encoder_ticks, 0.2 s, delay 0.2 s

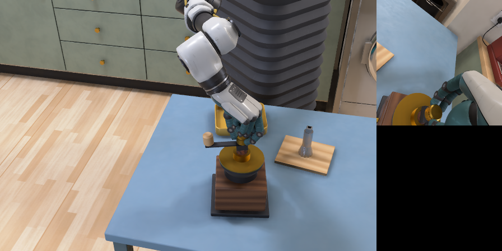R joints 35 47 63 67 -82 -54, 509 -537 197, 1 -2 -100, 83 56 0, 17, tips 13 29 124, 24 62 126, 6 61 125, -10 42 56, -22 42 51. Torso joints 424. Base. Camera 1186 -1091 902, -68 41 -61, 54 84 -3
2451,2585,2760,2814,1119,1439,17,13,29,124,24,62,126,6,61,125,-10,42,56,-22,42,51,424,0,0,2048

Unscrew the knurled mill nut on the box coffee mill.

2502,2574,2690,2819,1069,1346,26,13,24,124,25,66,127,6,66,125,-10,42,57,-21,41,51,424,0,0,2048
